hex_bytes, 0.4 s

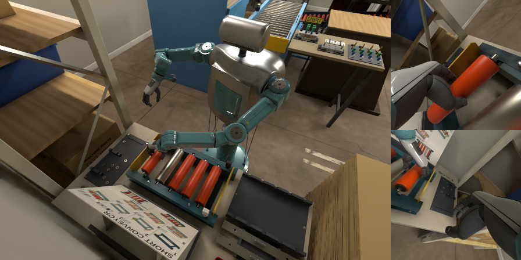R -229 707 815, 0 100 1, -77 1 -64, 34, tips 15 23 124, 21 71 125, 4 72 125. L -190 838 542, -3 100 -8, 88 -1 -47, 43, tips 14 -18 124, 20 -76 125, 4 -77 125. Base. Camera 941, 1 76 65, 100 -1 0

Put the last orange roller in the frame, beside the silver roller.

800800800800800800A528008008008008008008008008008107F9859800800800B41800800800800800800800800800800800800
